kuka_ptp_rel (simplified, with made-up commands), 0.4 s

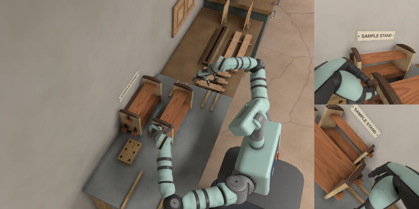R joints 79 95 -26 119 125 -109 83, 476 -307 1092, 0 0 -100, 100 0 0, 60, tips 12 -10 103, 13 89 104, 5 36 62. L joints 93 66 -59 107 91 -52 100, 587 46 1044, -2 -75 -66, -100 2 1, 0, tips 13 -30 105, 14 -48 106, 5 -37 55. Torso joints 155. Base. Camera 204 806 2363, 27 -54 -80, -91 -42 -3

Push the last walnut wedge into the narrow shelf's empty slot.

R: PTP_REL {A1 0.07, A2 -0.04, A3 -0.04, A4 0.02, A5 0.02, A6 -0.07, A7 0.07}
R: GRIP(60.0)
L: PTP_REL {A1 0.94, A2 -2.71, A3 -0.95, A4 0.37, A5 -4.44, A6 -1.30, A7 6.32}
L: GRIP(0.0)
